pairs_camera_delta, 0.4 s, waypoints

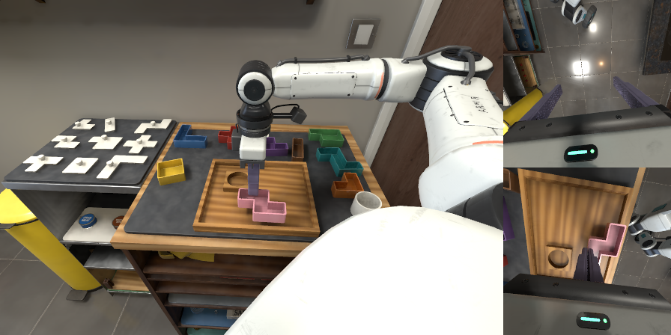R 5 52 563, -1 76 64, -6 64 -76, 2. L -468 414 55, 0 76 65, 1 65 -76, 128. Base. Head -48 40. Camera 479, 0 -77 -64

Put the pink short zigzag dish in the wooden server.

R: position x=+62 y=+2 z=+0 rotation rx=-0.2 ry=+0.2 rz=-0.4 grip=-2 | L: position x=+0 y=+0 z=+0 rotation rx=+0.0 ry=+0.0 rz=+0.0 | base forward=+0 left=+0 turn_left=+0.0 | head pan=+0.2 tilt=+0.0
